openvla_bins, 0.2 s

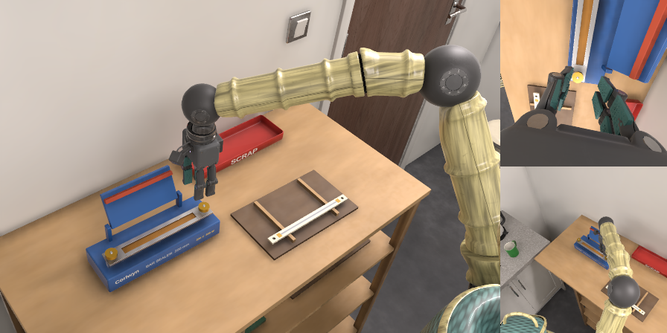R -122 41 1244, -10 73 68, -52 -62 59, 46. Base. Camera 1054, 9 -73 -68

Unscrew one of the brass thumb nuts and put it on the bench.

130 134 133 127 136 135 95 128 128 128
